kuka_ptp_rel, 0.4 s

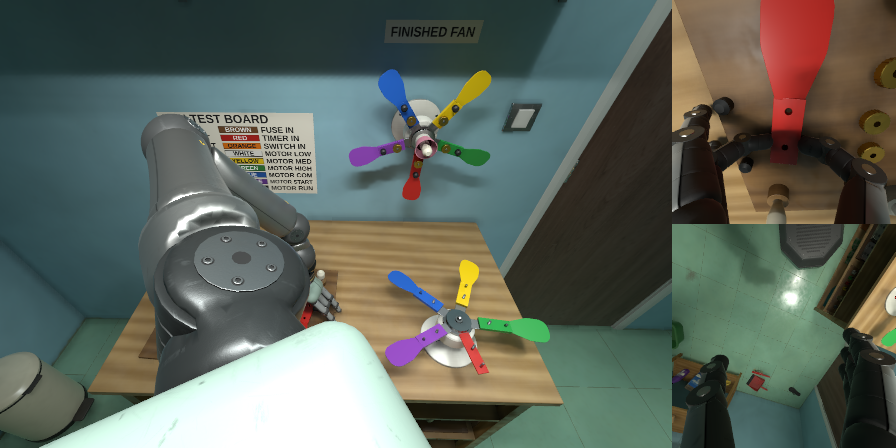R joints -39 143 49 101 -77 37 54, 522 -269 453, 0 0 -100, 0 100 0, 126, tips 0 -75 145, 23 74 147, 0 74 147, -23 74 147. L joints 71 97 -125 108 -34 -11 51, 227 533 18, 3 -2 -100, -73 68 -4, 25, tips 0 23 128, 23 -85 142, 0 -19 130, -23 -82 144. Torso joints 872. Base. Head 64 42. Camera 91 77 785, 32 66 -68, 90 -44 0

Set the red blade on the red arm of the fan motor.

R: PTP_REL {A1 -0.21, A2 0.25, A3 -0.07, A4 -0.41, A5 0.05, A6 0.08, A7 -0.18}
L: PTP_REL {A1 3.33, A2 6.96, A3 14.17, A4 9.03, A5 -18.43, A6 0.22, A7 4.65}
L: GRIP(9.9)
L: SET_index({index_x 0.0, index_y 1.4, index_z 1.2})
